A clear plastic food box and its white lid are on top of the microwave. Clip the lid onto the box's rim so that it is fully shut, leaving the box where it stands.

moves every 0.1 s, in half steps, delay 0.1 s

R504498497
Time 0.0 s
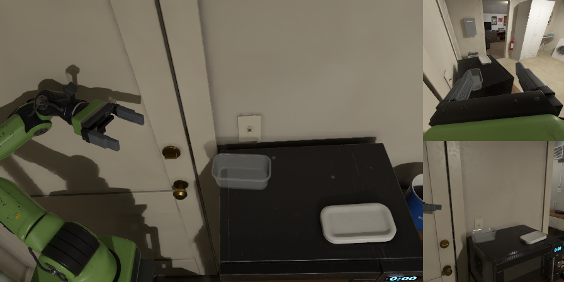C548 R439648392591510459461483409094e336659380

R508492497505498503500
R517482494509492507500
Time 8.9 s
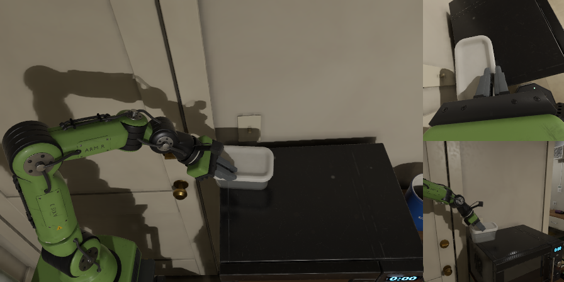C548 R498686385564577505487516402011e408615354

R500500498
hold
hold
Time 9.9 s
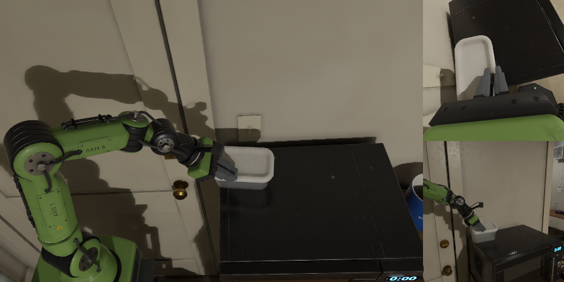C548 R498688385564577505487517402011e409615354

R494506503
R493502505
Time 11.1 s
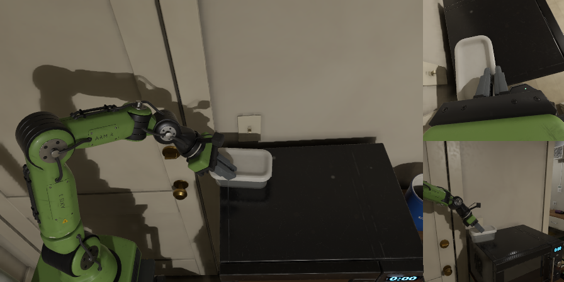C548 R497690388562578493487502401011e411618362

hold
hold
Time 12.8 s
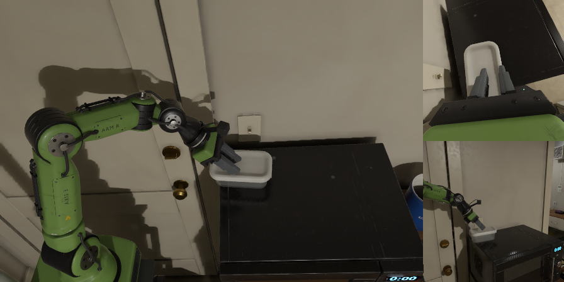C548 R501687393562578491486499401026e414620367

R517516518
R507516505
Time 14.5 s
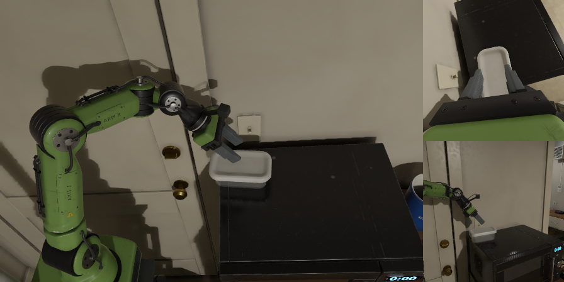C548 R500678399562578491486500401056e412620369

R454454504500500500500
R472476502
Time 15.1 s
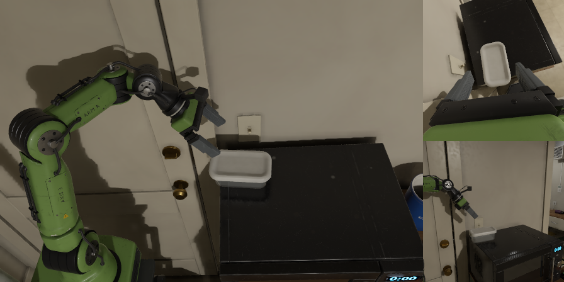C548 R490668400562578492486500401094e406618366

hold
hold
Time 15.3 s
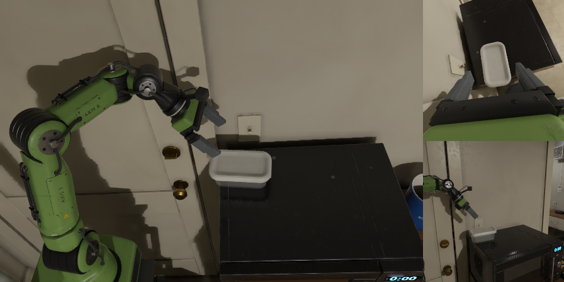C548 R491668400562578491486500401094e407618366

hold
hold
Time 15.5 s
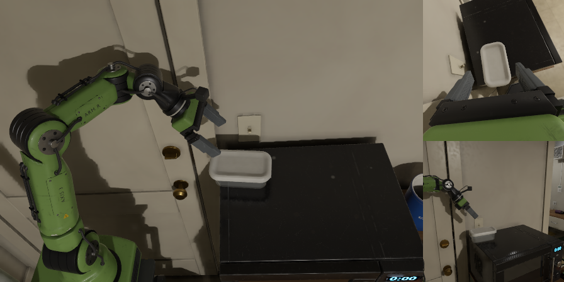C548 R491668400562578491486500401094e407618366

hold
hold
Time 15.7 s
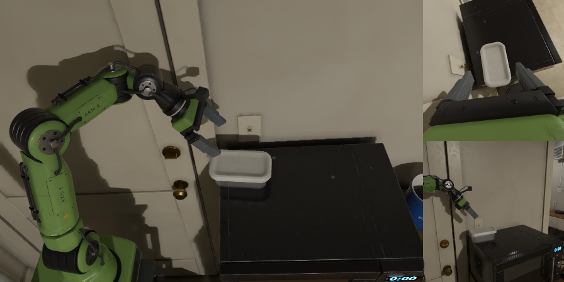C548 R491668400562578491486500401094e407618366

hold
hold
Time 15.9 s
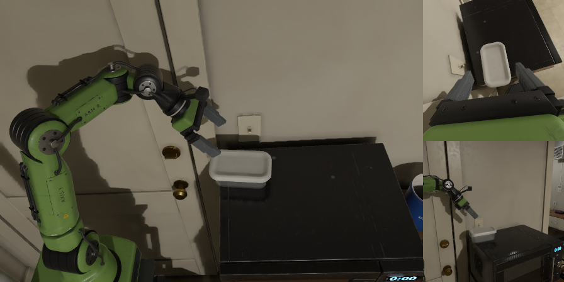C548 R491668400562578491486500401094e407618366

done
